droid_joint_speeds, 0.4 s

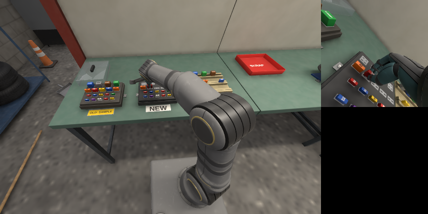R joints -26 9 0 101 -32 35 47, 524 170 63, 9 -1 -100, 100 -2 9, 3, tips 12 31 104, 19 47 105, 6 47 105. Torso joints 403. Base. Camera 14 153 505, 62 -5 -78, -8 -100 0

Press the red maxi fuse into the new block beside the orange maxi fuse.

[-0.02, 0.02, -0.02, 0.10, -0.10, -0.11, 0.12, 1.00, 0.004, 0.014, -0.015, -0.002, -0.009, -0.006, -0.001, -0.008, -0.008, 0.000, 0.000, 0.000, 0.000]
